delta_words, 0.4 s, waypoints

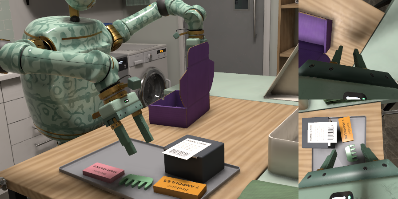R -44 344 854, 42 88 -24, -47 -2 -88, 75. L 186 299 1581, 0 100 -1, 47 1 88, 34. Base. Camera 459, -2 26 96, 100 6 0

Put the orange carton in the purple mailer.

R right 47 down 93 near 25 tipnear 2 cw 1 tipright 4 close 8 L right 0 B500500500
